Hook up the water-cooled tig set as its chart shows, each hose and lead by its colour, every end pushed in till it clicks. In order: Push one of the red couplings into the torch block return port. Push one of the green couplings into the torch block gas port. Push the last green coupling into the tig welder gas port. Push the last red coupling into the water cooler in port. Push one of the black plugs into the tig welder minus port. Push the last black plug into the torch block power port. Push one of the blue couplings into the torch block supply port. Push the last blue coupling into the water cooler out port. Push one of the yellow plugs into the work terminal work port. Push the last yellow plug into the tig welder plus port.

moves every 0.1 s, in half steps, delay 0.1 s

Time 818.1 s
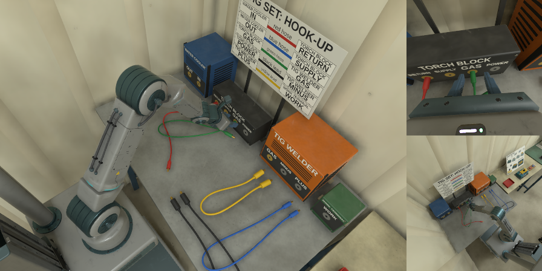C554 R540724431565569533546500411046e461618370

R494490492498530506500e453504529
R494492494496530506500e484504510
R492498490496538508500e510504502
R492502488496546512500
R490504488498548512500
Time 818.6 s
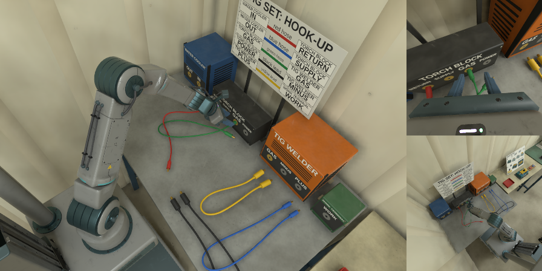C554 R539722429567573513519500402046e457620374

R488504490498548512500
R486504490500548512500
R486508490500546512500
R484512490500542510500
R482512491502536506500
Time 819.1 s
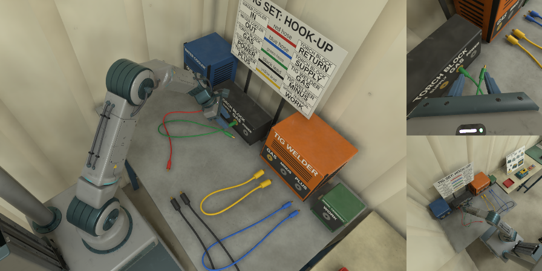C554 R535724427557581483473499404046e461624378

R482514491502526504500
R486512490500516502500
hold
hold
hold
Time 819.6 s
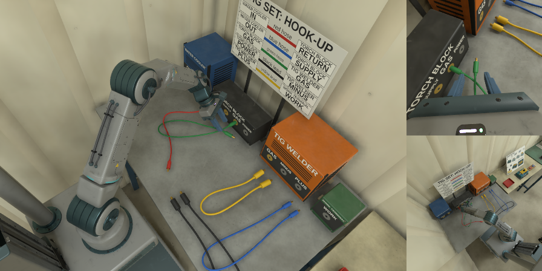C554 R532726425553582477460500408046e461626380

hold
hold
R498500502
hold
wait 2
R512506492500506500480
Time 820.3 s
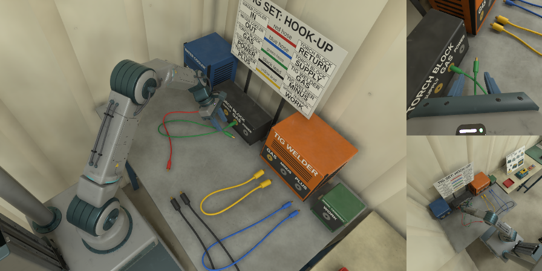C554 R532726425553582477460500408045e461626380

R524514485502514500500
R531522481502518500500
R531528479500518500500
R525532481500514500500
R520530487
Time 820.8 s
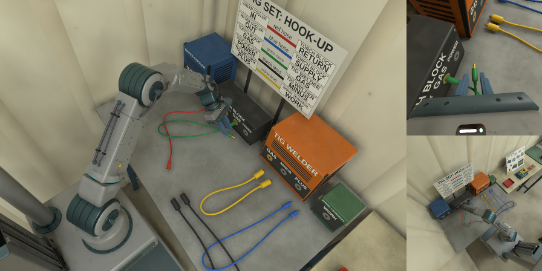C554 R538732421549582470448500415026e467632383

R512522492500502500500
R506516496
hold
hold
R500498500500500500474
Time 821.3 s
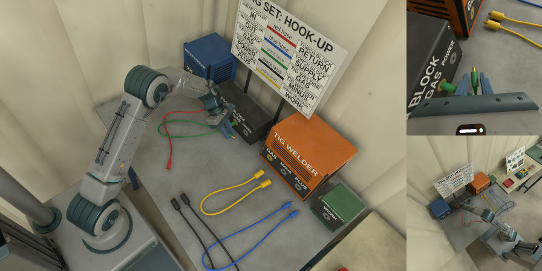C554 R540736420549582470447500415026e468634384

R500500500
hold
hold
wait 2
R502482488500496500500
R505460474500492500500
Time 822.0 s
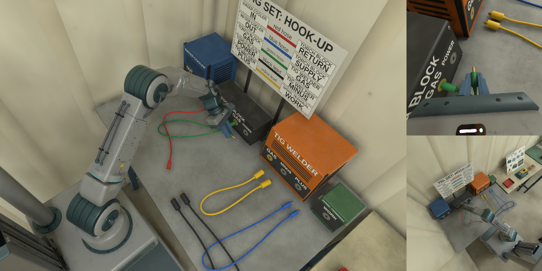C554 R540735419549582470448500415015e468632383

R517438451500488500500
R530430433500482500500
R544430417500478500500
R551434406500476498500
R555438404498476498500
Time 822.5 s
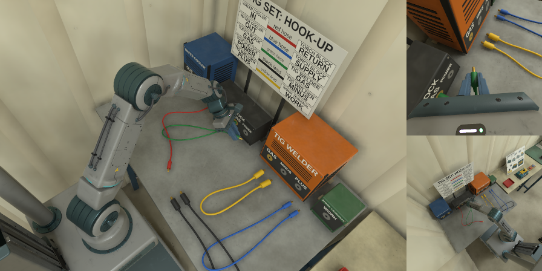C554 R547719403553582478461500408015e466617365

R555440404498474498500
R557442402500474498500
R557442400500474496500
R557442402500474496500
R557442406500474498500
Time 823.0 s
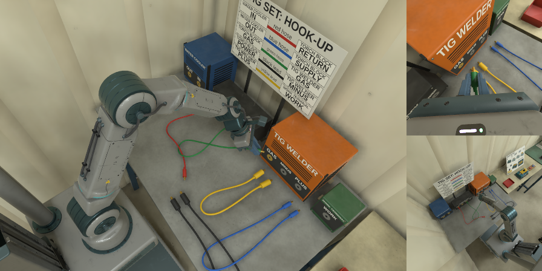C554 R564702375560580492487500401015e464607344

R555448408500472498500
R551456414500470498500
R532490449500462498500
R510530494502454498500
R487566536500454498500
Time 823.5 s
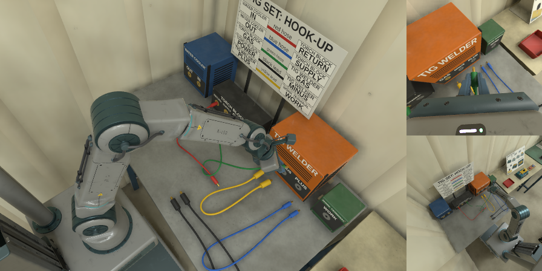C554 R574695358561579509514500401015e467606327

R472586565500458498500e549522479
R464596581500460500500e558528490
R464596579502462502500
R472586571502466502500
R484578559500474500500
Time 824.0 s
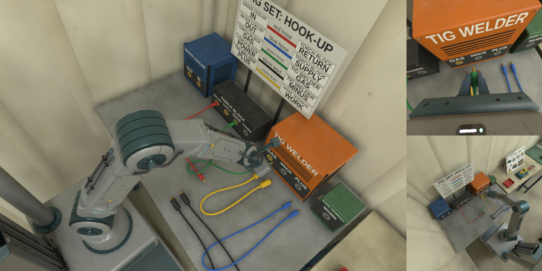C554 R567718376554579531549500413015e481613326

R501570546500484500500
R519566537500492500500
R529548527
R529526521
R516508512
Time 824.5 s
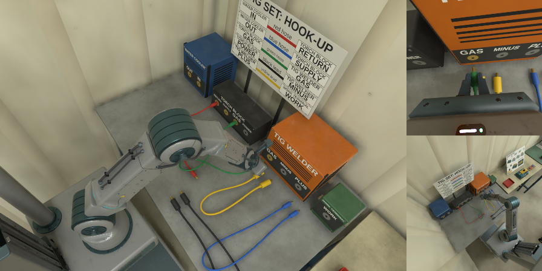C554 R571735387550579536558500419015e492622336

R506502504
hold
hold
R504500504
R512502510500498500500
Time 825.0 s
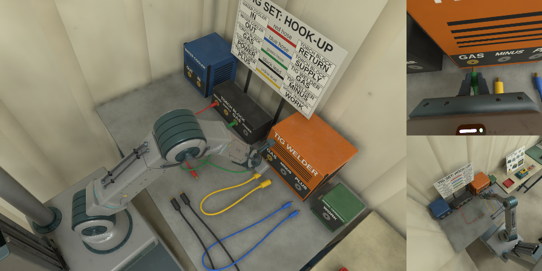C554 R572735388550579536558500419015e493623337

R516502512
R516500510
R516498512
R518498513
R522498513
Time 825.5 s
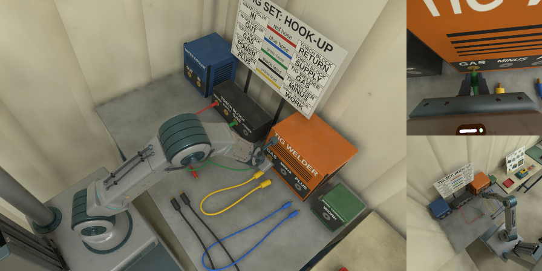C554 R575735390550579536559500419015e497626335

R520498513
R520498513
R514498510
R508498506
R506498502
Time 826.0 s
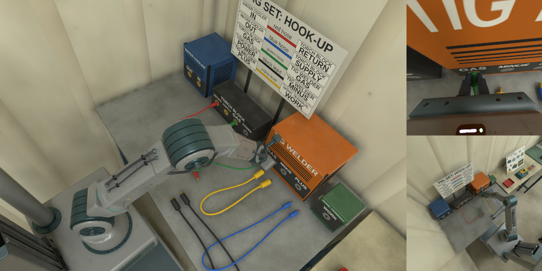C554 R577736392549580536559500419015e498627335

hold
hold
R500500500500500500500
hold
hold
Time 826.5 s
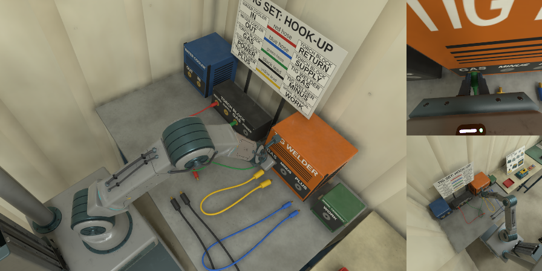C554 R577736392549579536559500419015e498627335

hold
R502500500500500500531
hold
hold
hold
R498498500
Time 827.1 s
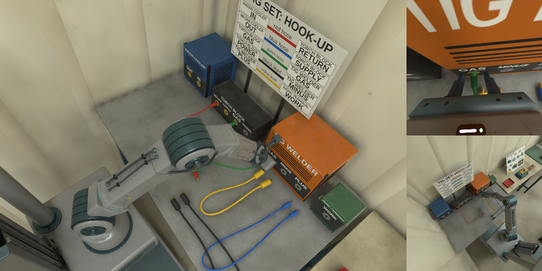C554 R577736392549579536559500419046e498627335

R494484496500502498500
R486468490500506498500
R468456487500516498500
R451452483500528498500
R446458488500532496500
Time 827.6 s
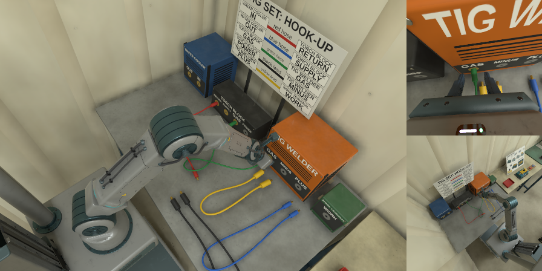C554 R569726389555578529546500411046e485618342

R454474491500532496500
R462486493500530498500
R462490495500530498500
R458494497500534496500
R456496499500536494500
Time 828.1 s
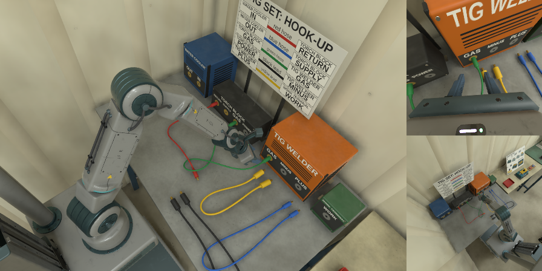C554 R559723387563576515522500403046e463615364

R454498499498538494500
R448498498498544494500
R440498498498548494500
R436500498498550494500
R436500498498550494500e398560569
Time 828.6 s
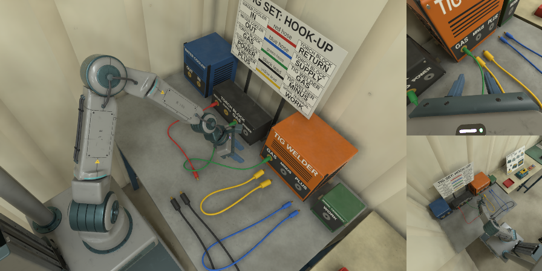C554 R543722387567573485478500402046e437625385

R436500498498550494500e406564561
R432500500496550494500e415564549
R432500498496552494500e429560540
R432500498496552494500
R430504498494550496500
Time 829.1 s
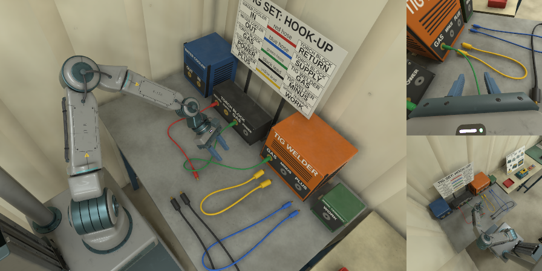C554 R527722387558570458441501419046e417640397

R428510498494550496500
R426518498494552496500
R426532498496550498500
R430550498496544500500e489556526
R440558498496534500500
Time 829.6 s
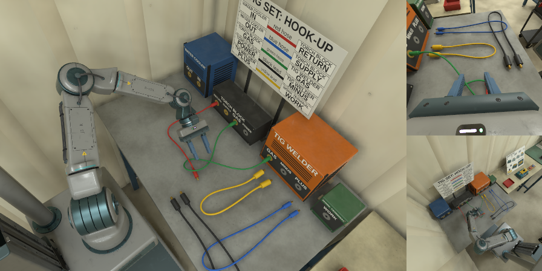C554 R507728387536567435412500452046e410653403

R458550499498522500500
R478532499500512500500
R492516496
R498506498500502502500
hold
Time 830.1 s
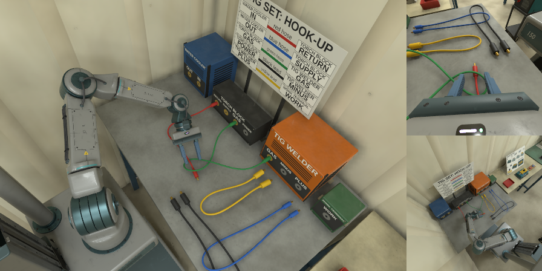C554 R501736387529566430408500462046e409658405

hold
R498510500500500500475
R494522502500498500500
R494530502502498500500
R494532500
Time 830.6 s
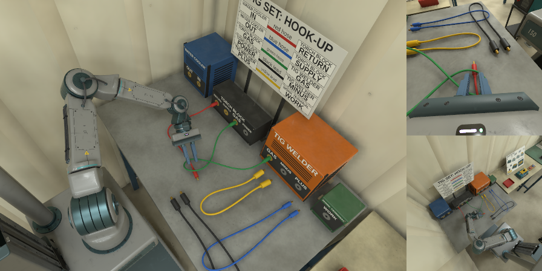C554 R500740387529566431408500461021e409660406

R498530500e500522508
R498528500
R500522500
R500514498500500500505
R502508496
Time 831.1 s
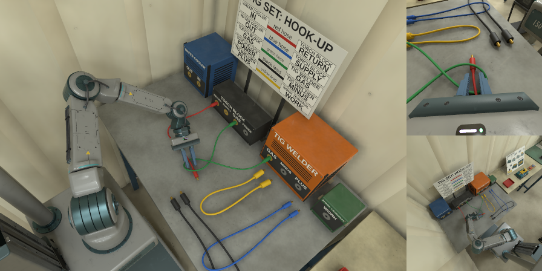C554 R500746387529566431408500461026e410664408

R504502492
R508502484
R511502476
R513502472
R515502470
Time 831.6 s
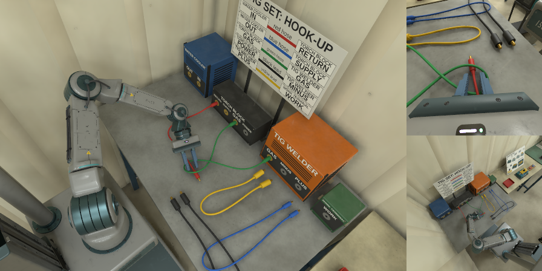C554 R502746383529567431408500461025e411663408

R511502472
R511502474
R507502480e504504502
R506502488e502506502
Re500504502
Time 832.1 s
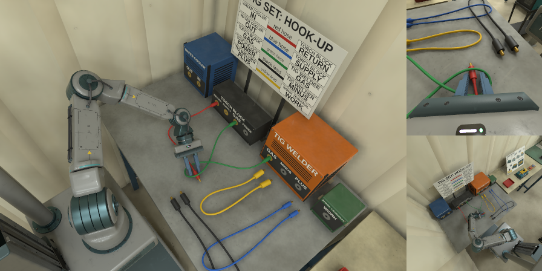C554 R504746379529566431408500461025e412663408

hold
hold
hold
hold
hold
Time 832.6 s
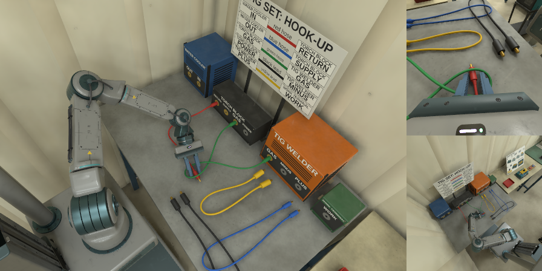C554 R504746378529566431408500461025e412663408

R504502496500494502500
R506502494500488502500
R506502492500486500500
R508502492500488500475
R506502494500492500500
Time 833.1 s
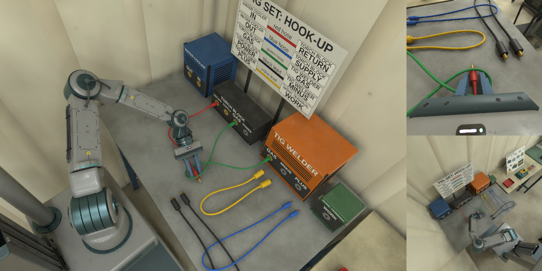C554 R505746378535567434412500453025e411661407

hold
hold
hold
hold
R492490514
R481478533502500502500
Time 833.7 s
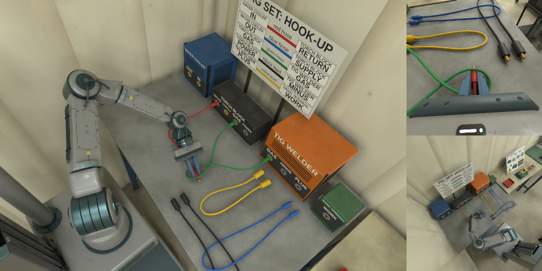C554 R504745379536567435412500452014e410661407

R466470561508500504500e473476483
R454466581512498506500e469468477
R449458596508488506500e459470473
R453448597500476502500
R459440595494466494500
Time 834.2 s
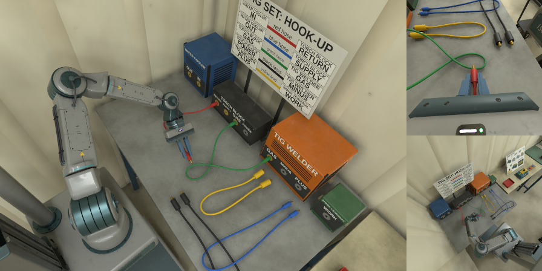C554 R494735399539571442417500444014e400653400

R467438593490460490500
R479450591490454490500e451504477
R489464590492452492500e461506483
R495480590496452496500e476504489
R499492590500452498500e486498490
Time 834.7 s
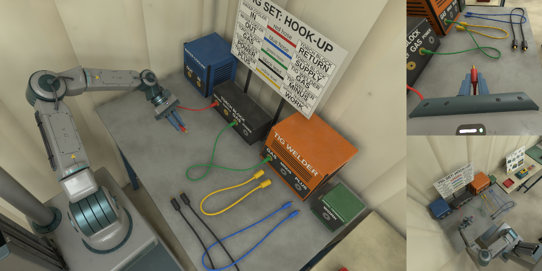C554 R488723424565564459446499416014e389653395

R505498590500450500500e494496494
R505500590500450500500e498494496
R503502590502450500500e504492498
R501502590502450500500e508490498
R501500590502450502500e514488500
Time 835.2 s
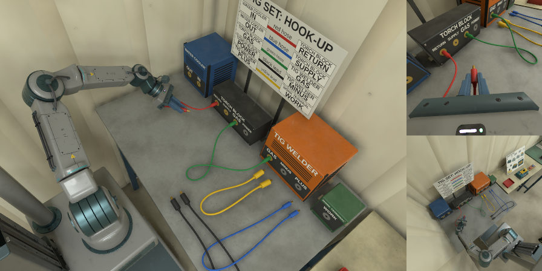C554 R489723451577564495494499400014e389652394

R501500590502450502500
R501500590502452500500
R499500590500452500500
R499502584500454502500
R500506578502456502500
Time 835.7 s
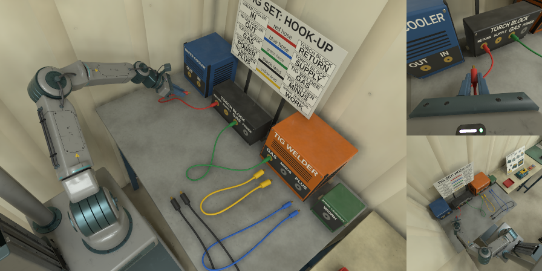C554 R489723474572564527536499407014e397648396

R506514568502462502500
R512524560502466500500
R523542545500474500500
R531554533500482502500
R531544523
